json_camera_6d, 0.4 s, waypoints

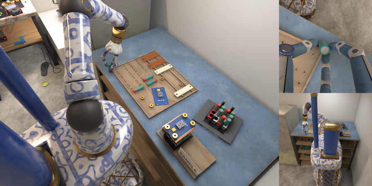R -172 -161 1000, -33 74 58, -54 -65 53, 23, tips 0 -27 147, 12 9 146, -13 8 146. Base. Camera 1597, 2 -61 -79
{"arm": {"position": [-0.172, -0.161, 1.000], "rotation": [-0.777, 0.137, -0.615, -0.537, -0.654, 0.532], "gripper": 0.023, "thumb": [0.000, -0.027, 0.147], "index": [0.012, 0.009, 0.146], "middle": [-0.013, 0.008, 0.146]}, "base": [0.000, 0.000, 0.000]}

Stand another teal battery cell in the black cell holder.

{"arm": {"position": [-0.174, -0.163, 0.987], "rotation": [-0.838, 0.386, -0.387, -0.543, -0.664, 0.514], "gripper": 0.027, "thumb": [0.000, -0.023, 0.146], "index": [0.016, 0.011, 0.146], "middle": [-0.017, 0.010, 0.146]}, "base": [0.000, 0.000, 0.000]}
